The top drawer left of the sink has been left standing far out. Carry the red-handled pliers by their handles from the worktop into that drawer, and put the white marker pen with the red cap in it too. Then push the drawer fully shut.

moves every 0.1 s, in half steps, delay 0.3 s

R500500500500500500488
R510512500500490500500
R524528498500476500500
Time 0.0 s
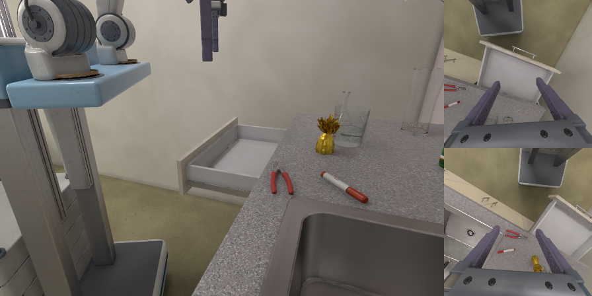C522 R487509383500600500493500600080e423410393 L488509492500600500493500600080e423411488

R544552498498456500500
R562574495498438500500
R576590494498424500500
R584600495498416500500
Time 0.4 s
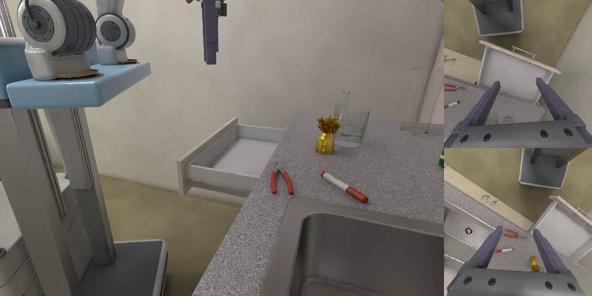C522 R489511383500600500486500599068e425411393 L488509492500600500493500600080e423411488

R584602495498414500500
R585604497498414500500
R585606497498414500500
R583606497498416500500
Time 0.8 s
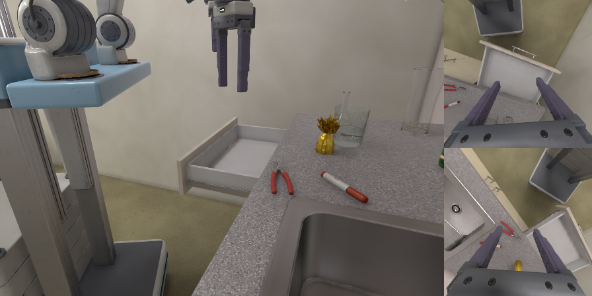C522 R500525382499600499449501586068e441415391 L488509492500600500493500600080e423411488

R581606500498418500500
R579604500498420500500
R569594500498428500500
R557578500498440500500
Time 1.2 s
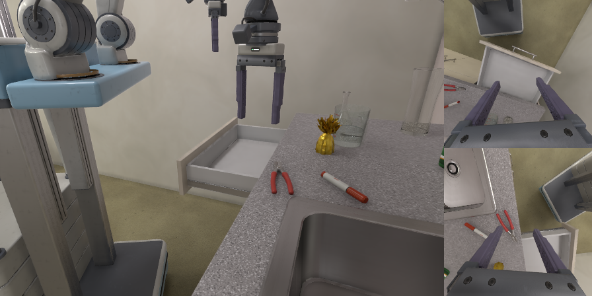C522 R514542382499600498416501554068e460425389 L488509492500600500493500600080e423411488

R541554501500458500500
R522530500500476500500
hold
hold
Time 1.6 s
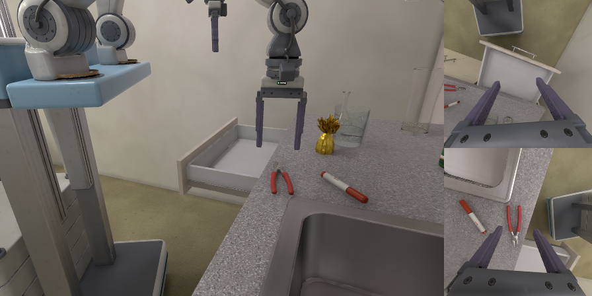C522 R524556382499600497402500519068e474437389 L488509492500600500493500600080e423411488

hold
R500504500
R500520502502500500500
R500544502504500499500
R503568504506500499500
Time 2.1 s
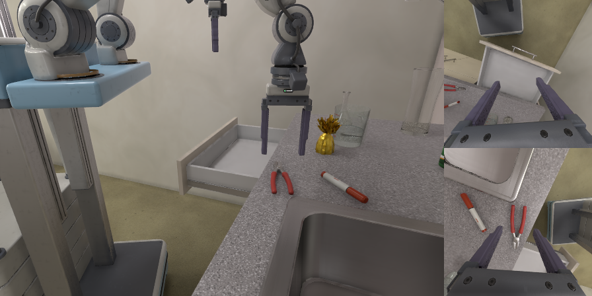C522 R526559382500600497401500512068e477441389 L488509492500600500493500600080e423411488

R502582502
R502578502504500499500
R500568502
R500548500
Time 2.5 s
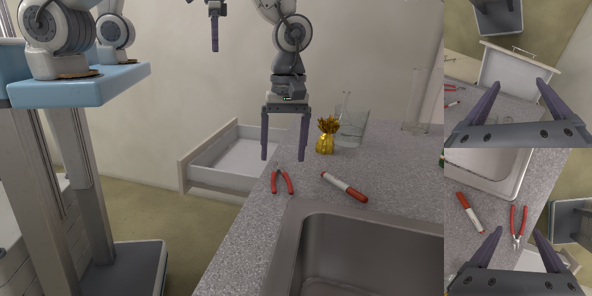C522 R526564382500600498401500511068e480444388 L488509492500600500493500600080e423411488

R500530500
R500514500
R500506500
hold
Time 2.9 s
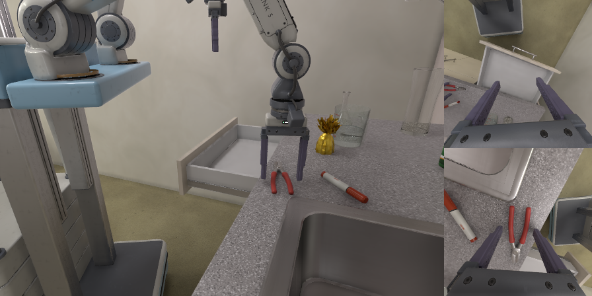C522 R527575383500600500401500511068e485452387 L488509492500600500493500600080e423411488

R500500500500500500460
R500500500500500500460
R500500500500500500460
R500500500500500500490
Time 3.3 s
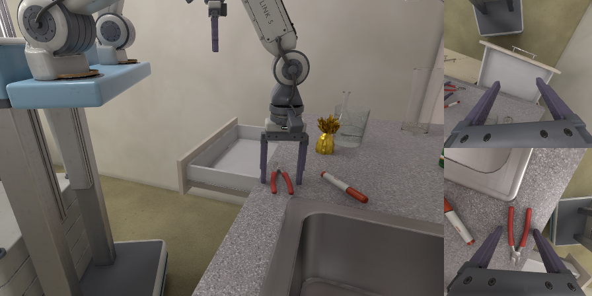C522 R527577382500600500401500511068e485453387 L488509492500600500493500600080e423411488

R500496500500500500490
R500476500500500500490
R500454500
R500436500
R498434500
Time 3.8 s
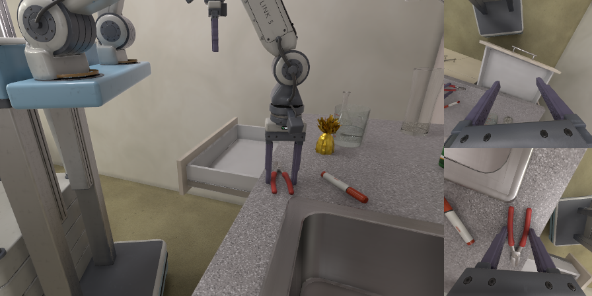C522 R527577382500600500401500511046e485453387 L488509492500600500493500600080e423411488

R500450500
hold
hold
hold
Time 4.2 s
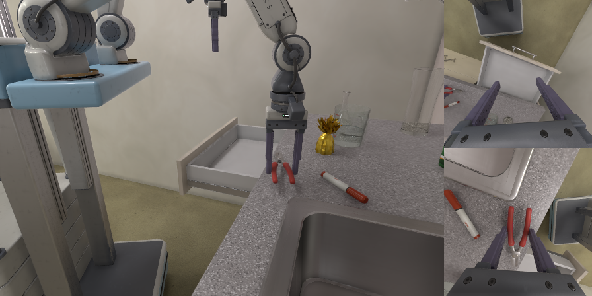C522 R527570382500600500401500511046e482448387 L488509492500600500493500600080e423411488

hold
hold
R499496527500494498500
R498494555500490498500
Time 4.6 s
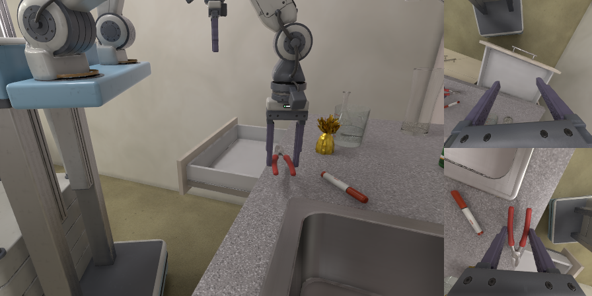C522 R527566382500600500401500511046e481445387 L488509492500600500493500600080e423411488

R496492592499482496500
R497490616501478496500
R495490633501476496500
R491492640501474496500
R485500643502476498500
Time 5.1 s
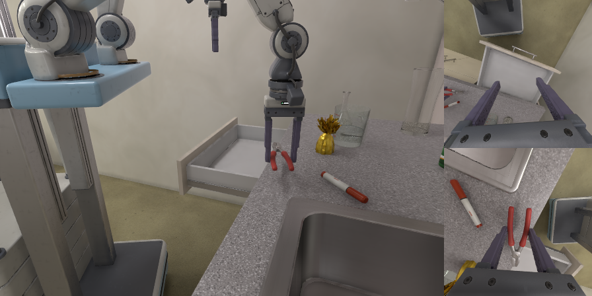C522 R527565389501600499400501507046e480444391 L488509492500600500493500600080e423411488

R479508642502478498500
R472522637502484500500
R463538631502488502500
R450556619501494504500
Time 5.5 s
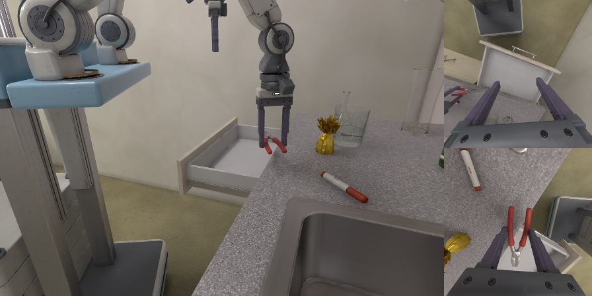C522 R525564410503600500400503494046e479443404 L488509492500600500493500600080e423411488

R444572606501500504500
R444588593499504506500
R450602584499508504500
R464614573499512504500
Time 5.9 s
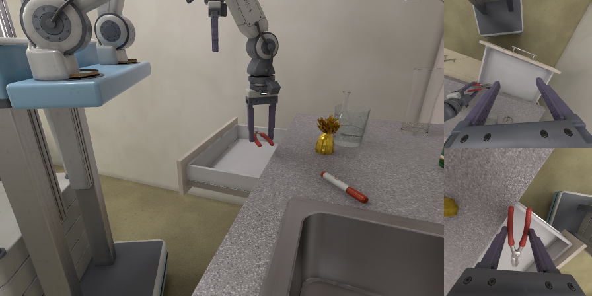C522 R520569431503600501401503486046e478446417 L488509492500600500493500600080e423411488

R479622563500514502500
R496622547502516500500
R506620533502514500500
R510604521502510498500
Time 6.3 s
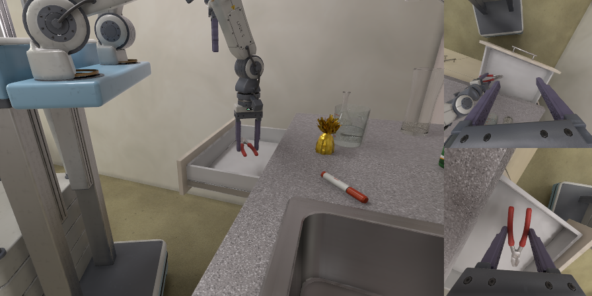C522 R512585445500600499401500489046e480457429 L488509492500600500493500600080e423411488

R506586511
R503558506
R502536502500502500518
hold
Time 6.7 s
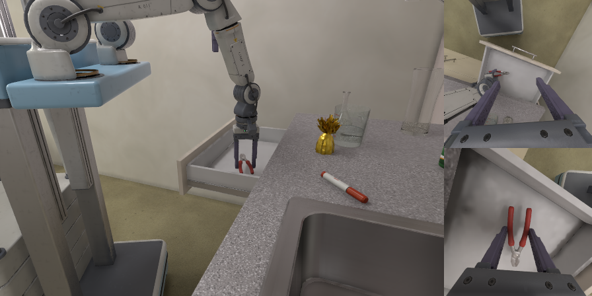C522 R512604451500600500400500497046e483475435 L488509492500600500493500600080e423411488

hold
hold
hold
hold
